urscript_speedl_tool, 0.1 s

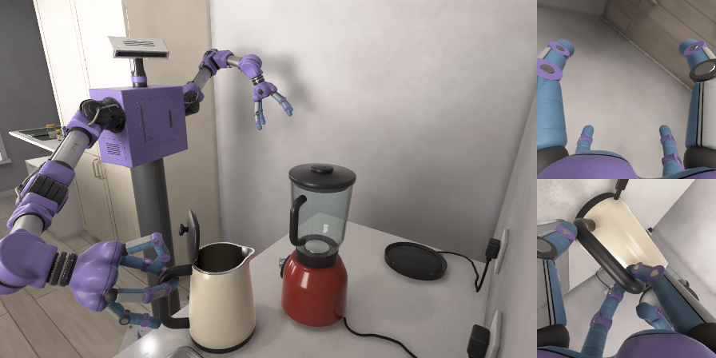R -204 425 535, 85 41 34, 39 -91 13, 120, tips 0 -105 178, 13 -2 180, 0 34 133, -6 1 176. L 36 233 1544, 43 90 -5, -70 30 -64, 195, tips 0 110 179, 110 0 179, 0 -110 179, -110 0 179. Camera 1495, 0 34 94, 100 -1 0

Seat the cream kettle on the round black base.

speedl(in_tool([0.000, 0.000, 0.000, 0.00, 0.00, 0.00]), a=5) # right
rq_move(104) # right
set_thumb([0.000, 0.000, 0.000]) # right
set_index([0.000, 0.000, 0.000]) # right
set_middle([0.000, 0.000, 0.000]) # right
set_ring([0.000, 0.000, 0.000]) # right
speedl(in_tool([0.000, 0.000, 0.000, 0.00, 0.00, 0.00]), a=5) # left
rq_move(0) # left
set_thumb([0.000, 0.000, 0.000]) # left
set_index([0.000, 0.000, 0.000]) # left
set_middle([0.000, 0.000, 0.000]) # left
set_ring([0.000, 0.000, 0.000]) # left
